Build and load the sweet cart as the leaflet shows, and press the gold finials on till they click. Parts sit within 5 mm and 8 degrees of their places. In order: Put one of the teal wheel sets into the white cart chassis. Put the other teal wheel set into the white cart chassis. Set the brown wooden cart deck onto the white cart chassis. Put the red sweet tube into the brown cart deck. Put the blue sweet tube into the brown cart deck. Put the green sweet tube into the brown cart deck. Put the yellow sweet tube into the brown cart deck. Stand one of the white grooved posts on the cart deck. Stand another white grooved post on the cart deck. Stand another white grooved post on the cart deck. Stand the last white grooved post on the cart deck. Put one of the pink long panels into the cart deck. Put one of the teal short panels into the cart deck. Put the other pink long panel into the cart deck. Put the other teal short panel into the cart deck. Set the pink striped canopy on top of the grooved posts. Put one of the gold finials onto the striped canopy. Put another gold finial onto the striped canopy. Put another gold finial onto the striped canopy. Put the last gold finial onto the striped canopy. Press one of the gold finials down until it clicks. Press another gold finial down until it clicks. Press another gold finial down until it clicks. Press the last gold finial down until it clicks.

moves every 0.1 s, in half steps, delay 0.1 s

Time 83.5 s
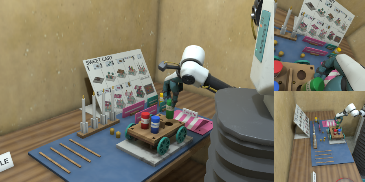C520 R536606514499600500466500594025t515525624i524565626m506566625r490542556l478542551e615593477

hold
hold
hold
R497498495
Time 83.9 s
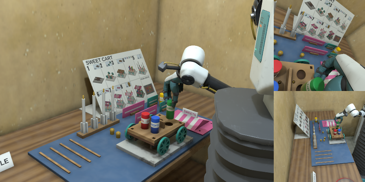C520 R536606515500600500466500594025t515525624i524565626m506566625r490542556l478542551e615593476

R495500495
hold
hold
hold
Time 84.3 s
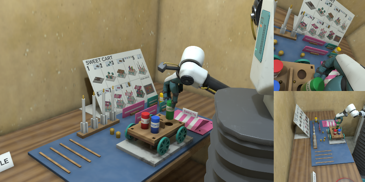C520 R536607514500600500466500594025t515525624i524565626m506566625r490542556l478542551e614593475

R496514497502500498500
R494530497
R495536495
R496528497502500500500
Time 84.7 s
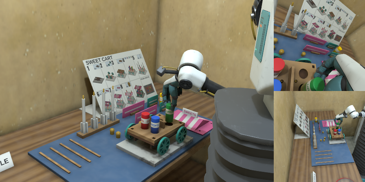C520 R535610514500600501466499594025t515525624i524565626m506566625r490542556l478542551e615594473

R498524498
R500522498
R498512498
hold
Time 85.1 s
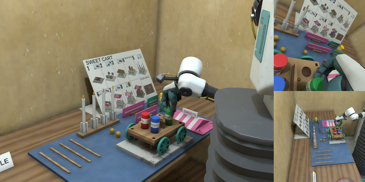C520 R535616514500600502466499594025t515525624i524565626m506566625r490542556l478542551e617593470

hold
hold
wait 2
R498496500
hold
